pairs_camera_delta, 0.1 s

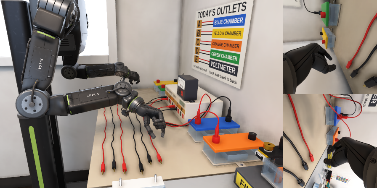R 56 140 680, 20 83 -51, 97 -10 21, 9, tips 13 24 105, 13 55 106, 6 37 62, -9 34 55, -18 33 50. L -48 -76 1379, -6 45 89, -98 13 -13, 9, tips 13 -24 104, 13 -54 105, 5 -37 62, -9 -34 56, -18 -34 49. Base. Camera 410, 0 -95 -30

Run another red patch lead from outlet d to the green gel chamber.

R: position x=+0 y=+24 z=-7 rotation rx=+0.2 ry=+3.9 rz=+0.9 grip=-1 thumb thumb_x=+0 thumb_y=+0 thumb_z=+0 index index_x=+0 index_y=-1 index_z=+0 middle middle_x=+0 middle_y=+0 middle_z=+0 ring ring_x=+0 ring_y=+0 ring_z=+0 little little_x=+0 little_y=+0 little_z=-1 | L: position x=-10 y=+18 z=+5 rotation rx=+3.2 ry=-1.4 rz=+2.9 grip=+1 thumb thumb_x=+0 thumb_y=+0 thumb_z=+0 index index_x=+0 index_y=+0 index_z=+0 middle middle_x=+0 middle_y=+0 middle_z=+0 ring ring_x=+0 ring_y=+0 ring_z=+0 little little_x=+0 little_y=+0 little_z=-1
